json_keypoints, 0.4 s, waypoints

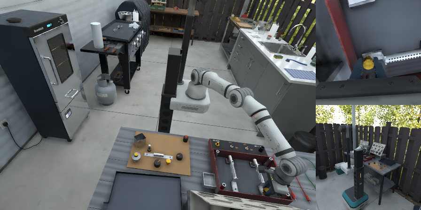R 387 -678 920, 0 0 -100, 12 99 0, 25. Base. Camera -154 -1118 1726, -5 77 -63, 99 12 7
{"arm": {"points": [387.5, -678.4, 1039.6, 384.5, -701.0, 919.6, 389.8, -655.8, 919.6]}, "base": [0.0, 0.0, 0.000]}

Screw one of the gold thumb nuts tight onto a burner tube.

{"arm": {"points": [387.5, -678.5, 1040.4, 379.3, -684.7, 920.4, 395.2, -671.9, 920.4]}, "base": [-0.1, 0.0, 0.000]}
